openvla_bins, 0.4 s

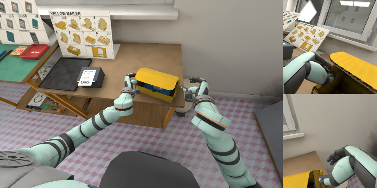R 195 -45 456, -37 -31 87, 81 -58 13, 40, tips 12 13 104, 18 65 106, 3 66 106. L -13 -94 575, 68 -40 61, 66 70 -28, 0, tips 15 -33 103, 19 -46 106, 3 -43 106. Base. Head 14 45. Camera 1243, -6 -51 -86

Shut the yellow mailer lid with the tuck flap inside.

123 118 119 89 118 89 128 128 128 128 128 128 128 128 128 128 128 128 128 128 128 128 0 128 128 128 128 128 128 128 128 128 128 128 128 128 128
